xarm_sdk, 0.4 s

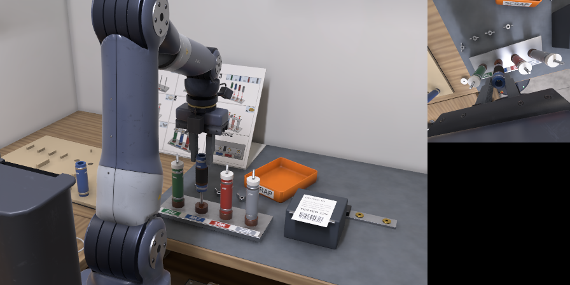R 425 31 159, 0 0 -100, 0 -100 0, 27. Camera -504 -400 652, 84 36 -41, 40 -92 1
arm.set_servo_cartesian([425.1, 31.3, 158.7, -180.0, 0.0, 0.3])
arm.set_gripper_position(212)

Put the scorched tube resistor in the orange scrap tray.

arm.set_servo_cartesian([425.3, 31.4, 236.6, -179.9, 0.1, 0.3])
arm.set_gripper_position(0)
